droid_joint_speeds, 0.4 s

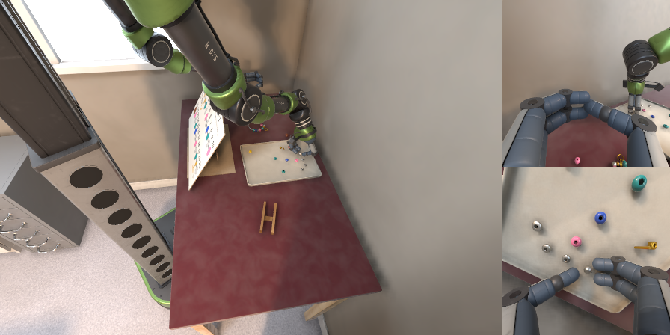R joints -11 22 47 -44 -76 -74, 566 -208 12, 0 -3 -100, -14 99 -4, 17, tips 0 -18 129, 12 16 130, -12 16 131. L joints 11 16 48 80 -100 -38, 588 80 191, 60 -80 5, -78 -60 -19, 0, tips 0 5 129, 12 -4 130, -12 -4 130. Torso joints 764. Base. Camera -34 -595 732, 41 49 -77, 78 -62 2

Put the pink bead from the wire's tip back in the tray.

[0.00, -0.03, 0.11, 0.01, -0.06, -0.05, 0.86, 0.000, 0.000, 0.000, 0.000, 0.000, 0.000, 0.000, 0.000, 0.000, 0.00, 0.00, -0.01, 0.00, 0.00, 0.00, 1.00, 0.000, 0.000, 0.000, 0.000, 0.000, 0.000, 0.000, 0.000, 0.000, 0.000, 0.000, 0.000, 0.000]
